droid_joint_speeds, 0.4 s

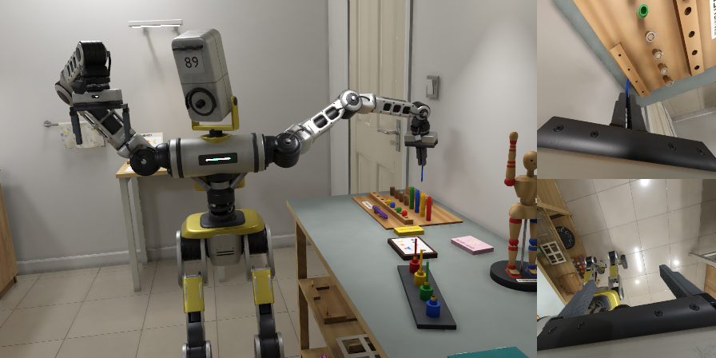R joints 8 139 26 102 -33 105 -151, 282 -289 398, 0 0 -100, 0 -100 0, 110. L joints 43 129 -107 46 -40 67 43, -144 784 164, -18 17 -97, -70 -71 0, 4. Torso joints 333. Base. Camera 1483 -9 559, -96 11 -24, 13 99 -5

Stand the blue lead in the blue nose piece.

[-0.03, 0.01, 0.00, -0.01, 0.00, -0.01, -0.01, 0.00, -0.02, 0.00, 0.01, 0.02, 0.00, -0.01, 0.02, 1.00, 0.000, 0.065, 0.000, 0.000]
